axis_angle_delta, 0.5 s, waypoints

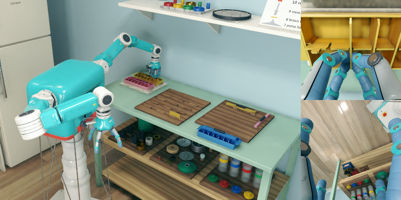R 391 -315 206, 0 0 -100, 0 100 0, 126, tips 0 -73 123, 72 0 123, 0 72 123, -72 0 123. L 208 806 50, 0 0 -100, -89 -46 0, 0, tips 0 7 122, 7 0 122, 0 -7 122, -7 0 122. Base. Camera 989 -1382 1006, -31 84 -44, 93 36 2

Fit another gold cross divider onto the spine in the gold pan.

right position: 0.0 0.0 0.0; rotation: -0.05 1.00 0.03 0.1; middle: 0.0 0.0 0.0; ring: 0.0 0.0 0.0
left position: 0.0 0.0 -0.3; gripper: 0.0; thumb: 0.0 -0.2 -0.1; index: -0.3 0.0 -0.2; middle: 0.0 0.3 -0.2; ring: 0.3 0.0 -0.2
base: 0.0 0.0 0.0
